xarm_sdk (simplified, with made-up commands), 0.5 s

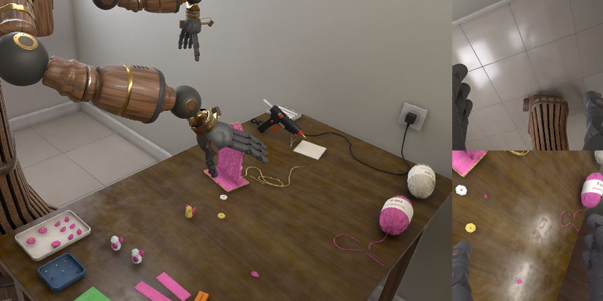R 524 -603 198, 62 -8 -78, 68 -44 59, 126, tips 0 -75 145, 23 74 147, 0 74 147, -23 74 147. L 699 237 189, 0 0 -100, 0 -100 0, 126, tips 0 76 145, 23 -74 147, 0 -74 147, -23 -74 147. Camera 69 -1421 814, 39 76 -53, 91 -40 9
right.set_servo_cartesian([523.7, -603.0, 197.9, 142.8, -12.7, 66.8])
right.set_gripper_position(850)
right.move_thumb(0.0, -75.3, 145.1)
right.move_index(23.0, 73.7, 146.7)
right.move_middle(0.0, 73.7, 146.7)
right.move_ring(-23.0, 73.7, 146.7)
left.set_servo_cartesian([698.7, 236.6, 188.9, -180.0, 0.0, -0.1])
left.set_gripper_position(850)
left.move_thumb(0.0, 75.8, 144.9)
left.move_index(23.0, -74.1, 146.5)
left.move_middle(0.0, -74.1, 146.5)
left.move_ring(-23.0, -74.1, 146.5)

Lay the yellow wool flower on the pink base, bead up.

right.set_servo_cartesian([541.5, -567.3, 192.1, 144.6, -15.6, 79.8])
right.move_index(23.0, 73.6, 146.8)
right.move_middle(0.0, 73.6, 146.8)
right.move_ring(-23.0, 73.6, 146.8)
left.set_servo_cartesian([699.0, 236.5, 188.4, -180.0, 0.0, -0.1])
